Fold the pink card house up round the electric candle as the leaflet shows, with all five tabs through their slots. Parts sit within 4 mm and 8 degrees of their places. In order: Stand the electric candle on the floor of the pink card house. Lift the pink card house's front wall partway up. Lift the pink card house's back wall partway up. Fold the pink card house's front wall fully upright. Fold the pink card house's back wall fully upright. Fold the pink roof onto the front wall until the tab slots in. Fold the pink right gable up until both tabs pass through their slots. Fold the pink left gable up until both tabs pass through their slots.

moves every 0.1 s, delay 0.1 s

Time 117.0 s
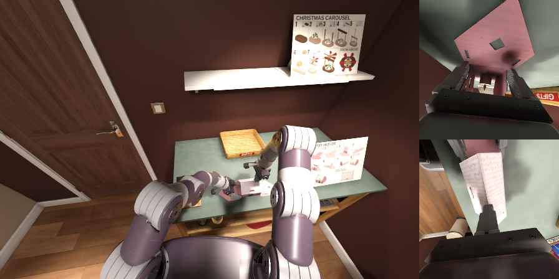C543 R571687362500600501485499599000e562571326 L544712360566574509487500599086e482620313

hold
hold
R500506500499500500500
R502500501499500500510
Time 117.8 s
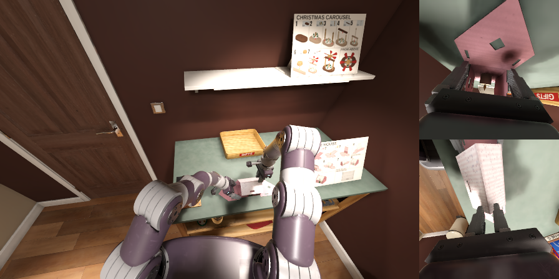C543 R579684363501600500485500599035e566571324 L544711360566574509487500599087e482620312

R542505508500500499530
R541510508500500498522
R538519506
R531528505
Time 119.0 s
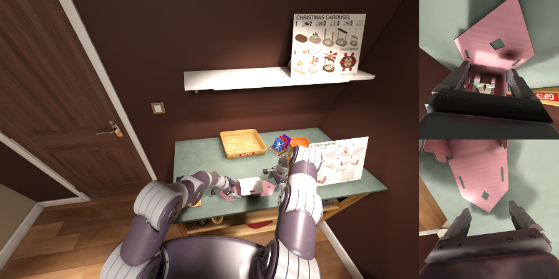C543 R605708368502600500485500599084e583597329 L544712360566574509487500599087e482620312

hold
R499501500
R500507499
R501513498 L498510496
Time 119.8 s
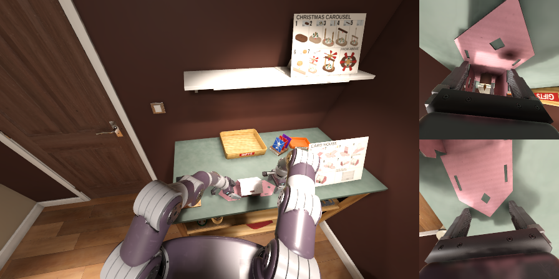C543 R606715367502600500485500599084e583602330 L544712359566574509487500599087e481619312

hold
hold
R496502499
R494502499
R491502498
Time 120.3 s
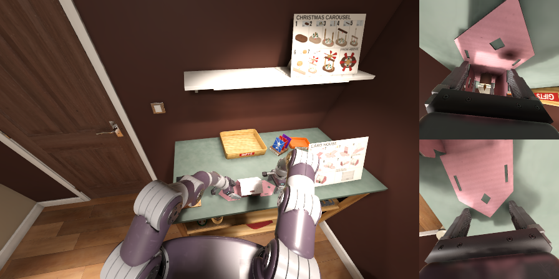C543 R605715367503600500485500599084e583602330 L544712360566574509487500599087e481619312

R490502497500501500500
R493501498
R495500498
R495499499
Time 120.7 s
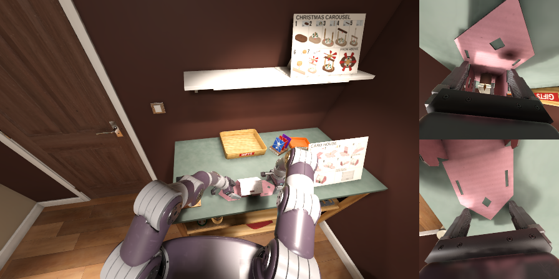C543 R603715367503600500485500599084e582601330 L543712360566574509487500599087e481619312

R495497499
R496495499
R496493499
R495492499
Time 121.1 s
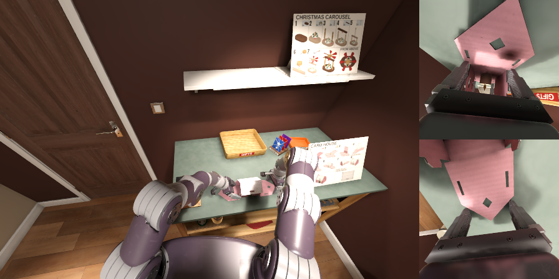C543 R603713366504600501485500599084e581599330 L543712359566574509487500599087e481619312

R494491499
R494490499
R493489499
R492489499
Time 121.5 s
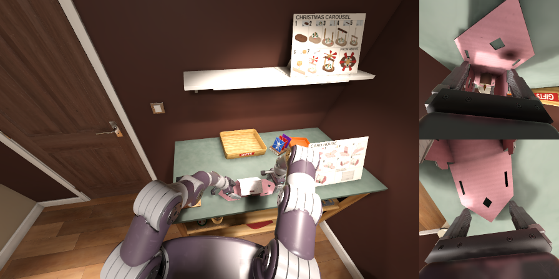C543 R602709366504600501485500599084e580595329 L543712360566574509487500599087e481619312

R491489498500501502500
R490489498
R489489498499500503500
R488490498
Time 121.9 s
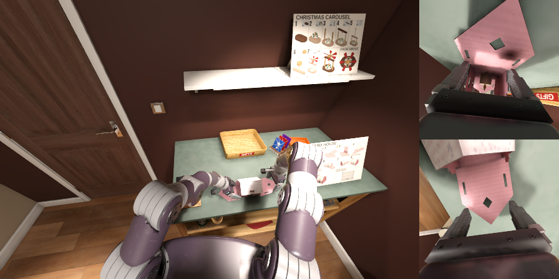C543 R600704366503600501485500599084e579590329 L543712360566574509487500599087e481619312

R487491498
R485492497
R484493497500501501500
R484495497
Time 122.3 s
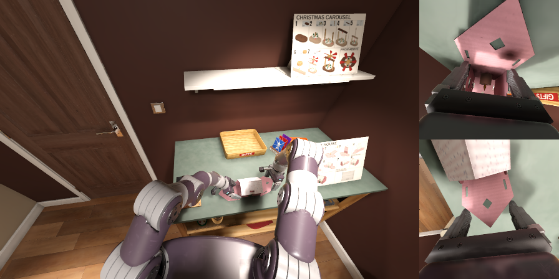C543 R595700365501600500485500599084e576586328 L544712360566574509487500599087e482619312

R485496497
R486497498
R487498498
R488499498
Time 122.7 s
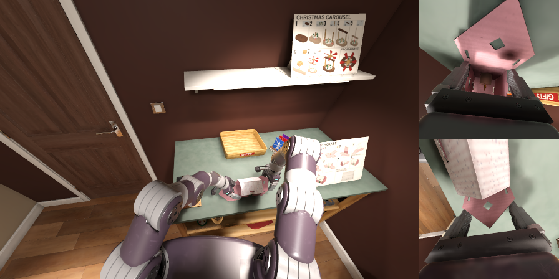C543 R589699364500600500486500599084e573584328 L544712360566574509487500599087e482619312

R489499498
R490499498
R491499499
R494499499
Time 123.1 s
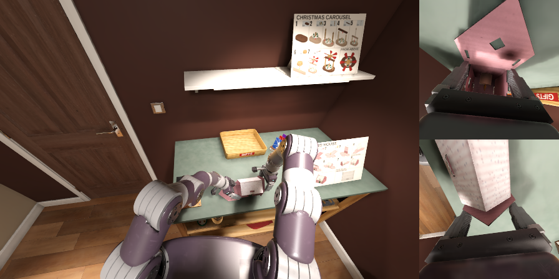C543 R584699364500600500486500599084e571583329 L544712359566574509487500599087e482619312

hold
hold
R501496499500500500510 L499504498500500501507
R503492500 L498499500
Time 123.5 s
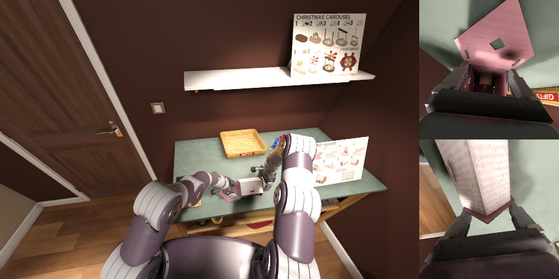C543 R584698364500600500486500599089e570582328 L544711359566574509487500599087e481619312

R502483500 L492491499
R499478499500500501500 L485484498500500502495
R492485497498500508500 L478485496499500511500
R487496496497500515500 L473490494497500521500
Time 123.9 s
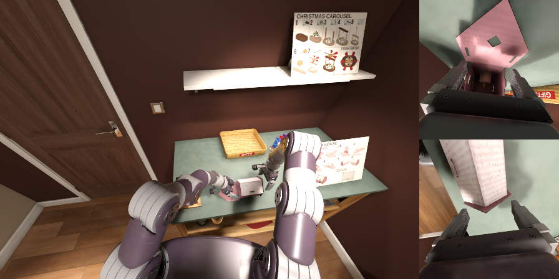C543 R584692363498600500486500599094e571577325 L539708358563577509486500599089e480611310

R490504498498500514500 L473493495496500527500
R494507500499500510500 L473496496495500529495
R496507500500500506500 L473496496496500530500
R498507499 L473496496496500529500
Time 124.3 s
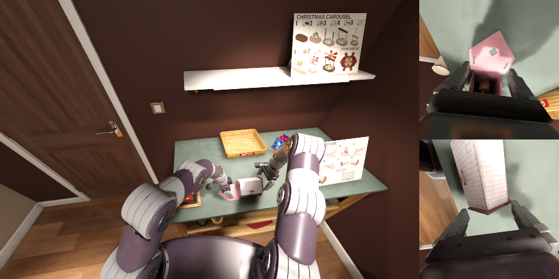C543 R580694363480598497486500599094e574582326 L528705356530595503486501599084e488597316

R499506498500500500500 L477502496497500524500
R499505498 L482509497499500518500
R498505497 L489508499500500511500
R498507497
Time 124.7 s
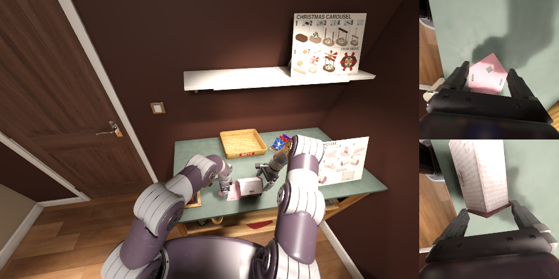C543 R580695363479598497486500599094e575583327 L519707355499600500486500599084e493599317

R498508497
R498509496
L500500500
hold
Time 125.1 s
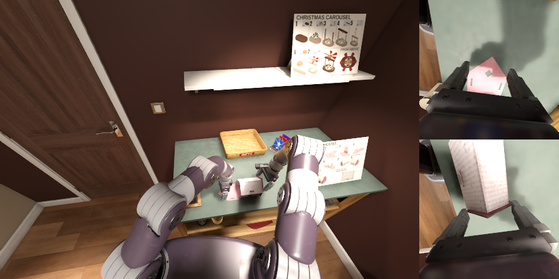C543 R580696363479598498486499599094e576583327 L519708356497600500486500599084e494599318

hold
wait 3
L499499499
hold
hold
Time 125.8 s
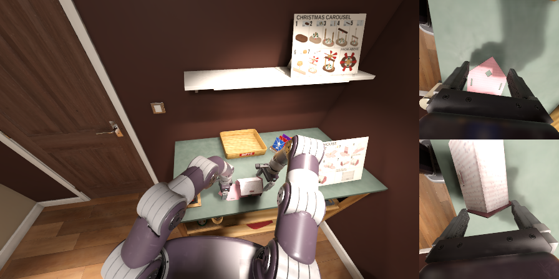C543 R580695363479598498486499599094e576583327 L519708356497600500486500599084e494599318

L500499500
hold
L500501500
L499508501499500500500
L498514502
L498515502
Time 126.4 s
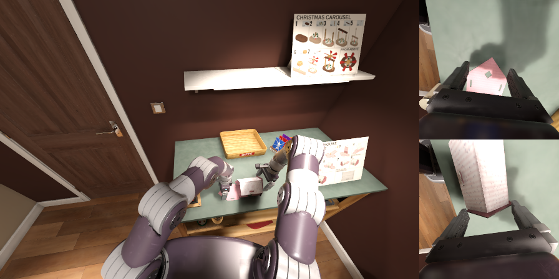C543 R580695363479598498486499599094e576583327 L519711356497600499486500599084e494602319

L499512500
L500508500
L500504500
L500503500
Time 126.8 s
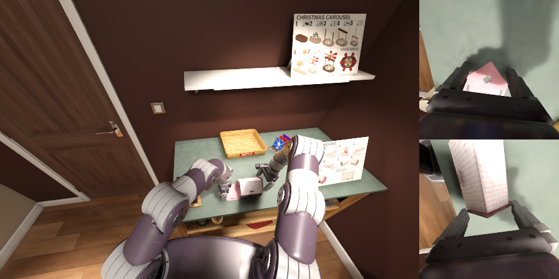C543 R580696364479598498486499599094e576583328 L519714357497600500486500599083e494605320

hold
hold
L503502500
L505501500
L507501500
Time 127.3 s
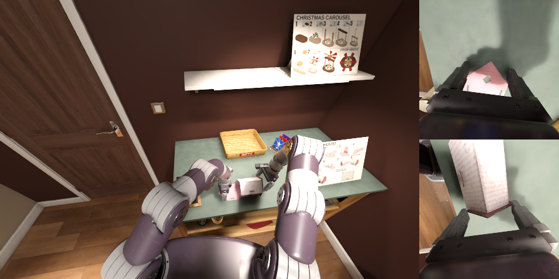C543 R581695363479598498486499599094e576583328 L520714357497600500485500599084e495605319

L508501500
L507500501499501499500
L506499501
L506498501
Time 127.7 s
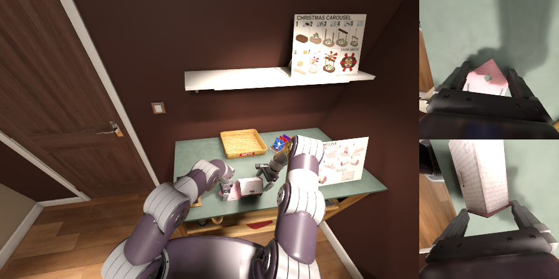C543 R581695363480598498486499599094e576583327 L521714357496600499485500599084e496606319

L506496501
L506494502
L506492502
L506490502
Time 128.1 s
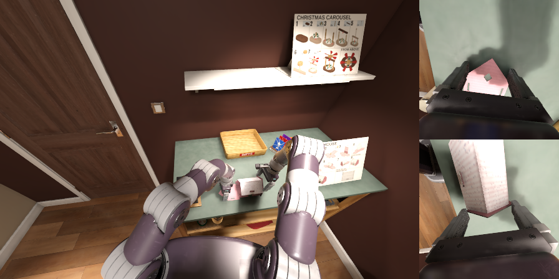C543 R581695363479598498486499599094e576583327 L521713357496600498486501599085e496605319

L507489502
L508489502
L508488502
L509487502
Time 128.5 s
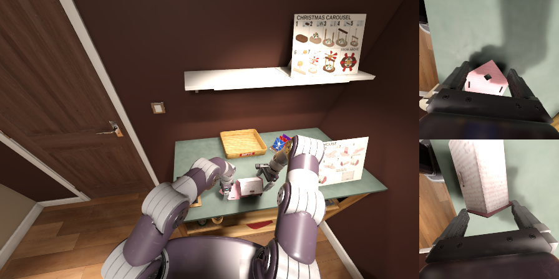C543 R581695363480598498486499599094e576583327 L522709357496600498486501599085e496602319

L510488502501501497500
L511488502
L512489502501500497500
L513489502
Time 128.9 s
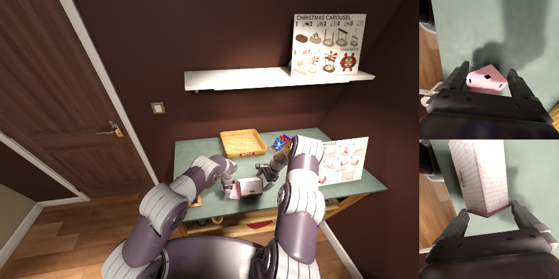C543 R581695363480598498486499599094e576583327 L524704357498600499486501599085e496598318

L515490502501500497500
L516493503502500493500
L518497503502500489500
L517499503502500488500
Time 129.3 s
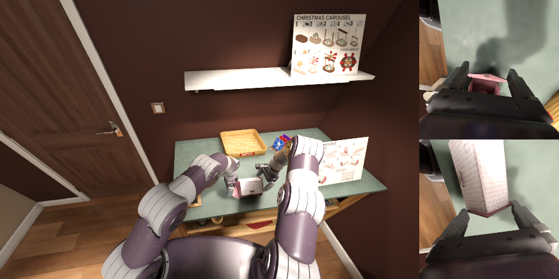C543 R581695363479598498486499599094e576583328 L529700358505600500486501599084e496596317

L515498503502500489500
L513498502502500490500
L513498501501500490500
L512499501501500491500
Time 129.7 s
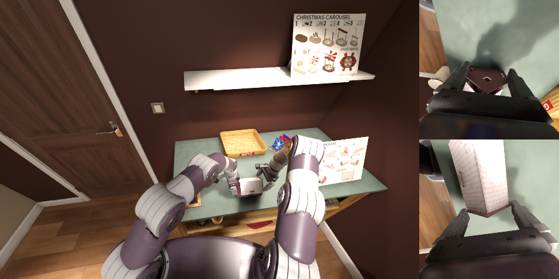C543 R580695363479598498486499599094e576583327 L536699359520598502487500599084e494596317

R498509497 L510500501501499493500
L509500501501499495500
L508500501501500496500
hold
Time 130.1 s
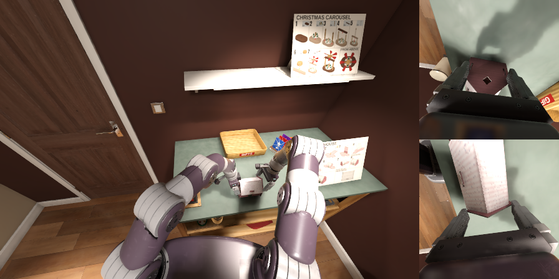C543 R580695363479598498486499599094e576583327 L540699360529596504486500599084e494597317

L501499500
hold
hold
L498500500500500500510
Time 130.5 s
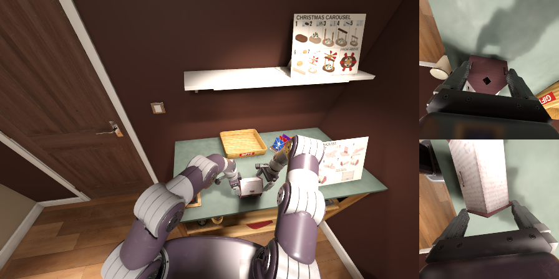C543 R580695363479598498486499599094e576583327 L541699360530595504487500599084e494597317

L495499500
R499504499 L489494498
R500497500500500500500 L483487497
R502485501 L479479497499500503500
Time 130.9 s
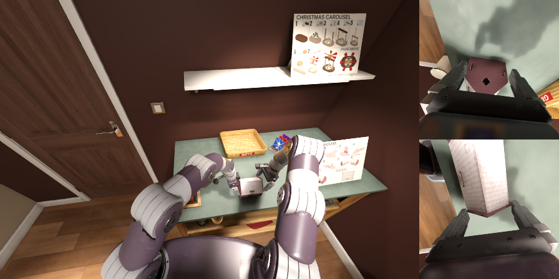C543 R580695363479598498486499599094e575583326 L536696359531595504486500599094e490593315

R505473499 L476472496499500506500
R517474493 L475469495499500507500
R530482488 L478472495499500506500
R537488486499501500500 L487483497499500504500
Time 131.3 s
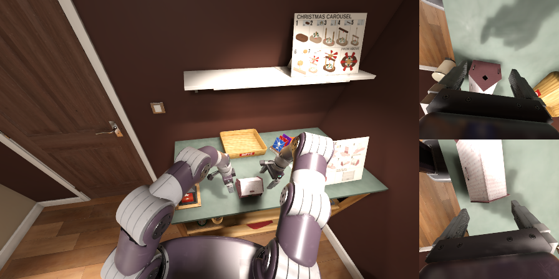C543 R588686361479598498486499599094e579576322 L527684357523597503486500599094e487581313

R536491487 L495494499
R522495491499500499500
L498500499500500501500
hold
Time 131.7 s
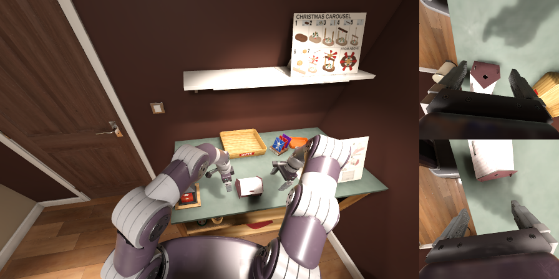C543 R598683357479598497486500599094e583576318 L525683357521598502486501599094e485580312

hold
hold
hold
hold
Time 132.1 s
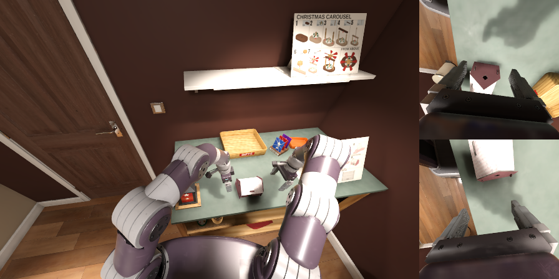C543 R598683357479598497486500599094e584576319 L525683357520598502486500599094e486580312

R499500499 L500499499
hold
hold
hold
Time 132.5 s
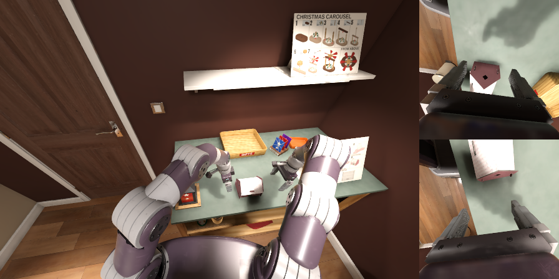C543 R598684357479598497486500599094e584576319 L526683357520598502486500599094e486580312

hold
hold
hold
hold
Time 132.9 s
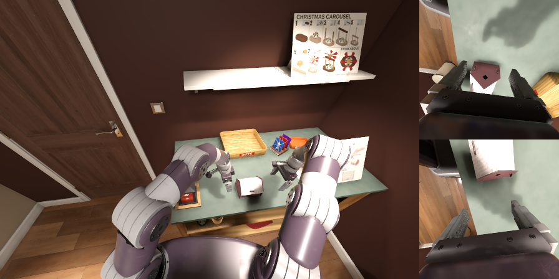C543 R598684357479598497486500599094e584576319 L526683357520598502486500599094e486580312

hold
hold
hold
hold
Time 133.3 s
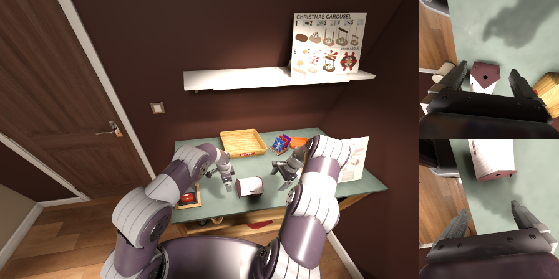C543 R598684357479598497486500599094e584576319 L526683357520598502486500599094e486580312

done
